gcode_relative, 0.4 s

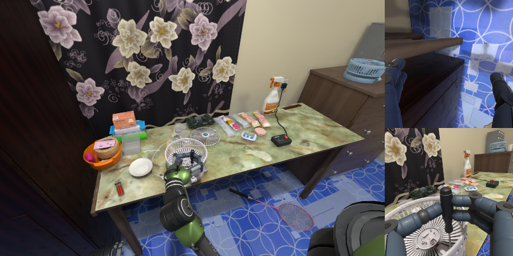R 545 -163 878, 69 -73 0, -73 -69 1, 9, tips 0 -16 129, 12 11 128, -12 11 128. L 412 217 439, 50 -1 -86, -86 2 -50, 126, tips 0 75 145, 12 -74 147, -12 -74 147. Camera 114 -25 1355, 76 -23 -60, -29 -96 0

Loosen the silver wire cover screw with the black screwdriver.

T1 G91 G1 X1.8 Y1.1 Z0.1 A0.1 B-0.1 C16.6 S0.0
T1 M100 (thumb) 0.0 0.8 -1.3
T1 M100 (index) 0.0 0.7 1.2
T1 M100 (middle) 0.0 0.9 0.3
